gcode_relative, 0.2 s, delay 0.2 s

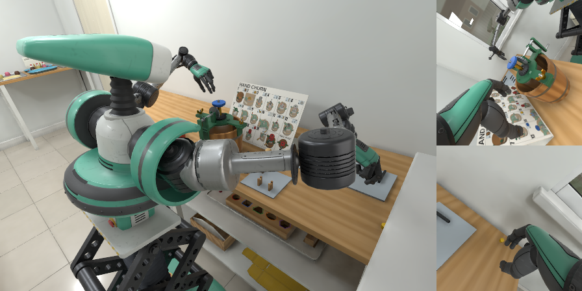R 531 -479 150, 2 0 -100, 5 -100 0, 34, tips 15 23 125, 24 71 125, 6 72 125, -10 41 66, -22 39 60. L 627 285 277, 23 -29 -93, 27 94 -22, 76, tips 16 -1 124, 24 -93 126, 6 -92 125, -10 -40 66, -21 -39 60. Base. Camera -188 -598 669, 59 62 -52, 68 -73 -9

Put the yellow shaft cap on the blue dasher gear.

T1 G91 G1 X-4.7 Y-34.5 Z-25.0 A0.1 B0.5 C-5.4 S33.6
T2 G91 G1 X0.0 Y0.0 Z0.0 A0.0 B0.0 C0.0 S76.1
